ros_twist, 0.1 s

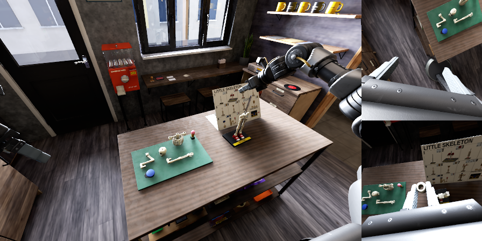R 708 -520 384, 65 17 -74, 25 -97 0, 21. L 457 298 442, 23 -13 -96, -50 -86 0, 110. Base. Camera 133 -22 733, 75 -20 -63, -26 -97 0

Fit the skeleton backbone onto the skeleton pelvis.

right_twist: {linear: {x: -0.013, y: -0.163, z: -0.002}, angular: {x: 0.00, y: 0.00, z: 0.00}}
right_gripper: {position: 0.001}
left_twist: {linear: {x: 0.000, y: 0.000, z: 0.000}, angular: {x: 0.00, y: 0.00, z: 0.00}}
left_gripper: {position: 0.110}
cmd_vel: {linear: {x: 0.000, y: 0.000}, angular: {z: 0.00}}
